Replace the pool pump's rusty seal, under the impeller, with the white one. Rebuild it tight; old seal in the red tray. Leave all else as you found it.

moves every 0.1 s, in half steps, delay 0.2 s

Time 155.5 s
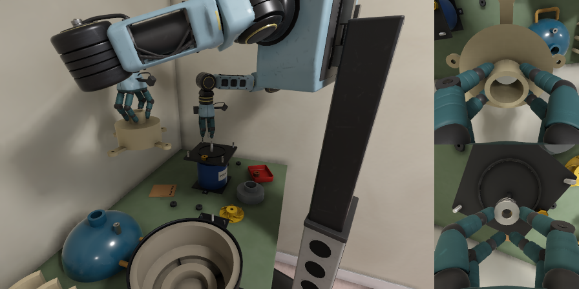C525 R490588472499600500517500402026t518480631i519521631m481512628r481490628e563534496 L435552421500600500452500412030t518523630i519477630m481476630r481524630e450505346

Rt500506498i500489497m500498499r500502499 Li506537480m506540477r506460477
R503500499t500509498i500486496m500493498r500507498 Li506537480m506540477r506460477
R500500500 Li506537480m506540477r506460477
R497506501 Li506537480m506540477r506460477
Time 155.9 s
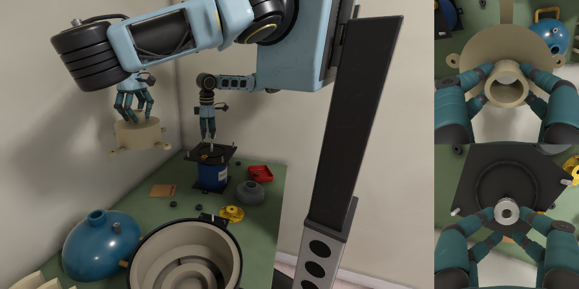C525 R490588472500600500516500401026t518479631i519521631m481515629r481487629e563535496 L435552421500600500452500412030t518523630i519477630m481476630r481524630e450505346

R497514501t500507498i500488496m500499500r500501500 Li506537480m506540477r506460477
R500524500t500505498i500491497m500504501r500496501 Lt499475489i506537480m506540477r506460477
R503526499t500504499i500492498m500506502r500494502 Li506537480m506540477r506460477
R503526499t500503499i500494498m500507502r500493502 Li506538480m506540477r506460477
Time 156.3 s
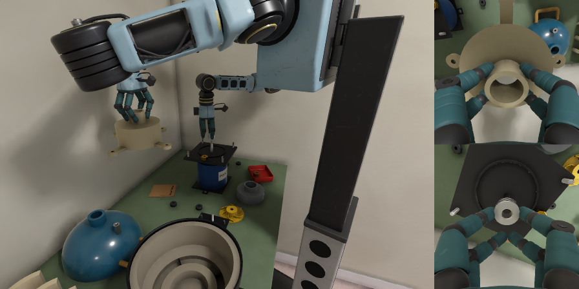C525 R489589472500600500516500401025t518480631i519521631m481509627r481493628e563535495 L435552421500600500452500412030t518523630i519477630m481476630r481524630e450505346

R504526500i500495499 Li506538479m506540477r506460476
R504530500m500504501r500496501 Li506538479m506540477r506460476
R503536499t500505499i500493498m500500501r500499500 Li506538479m506540477r506460476
R503540499t500507498i500490497m500496499r500504499 Li506538479m506541477r506460476
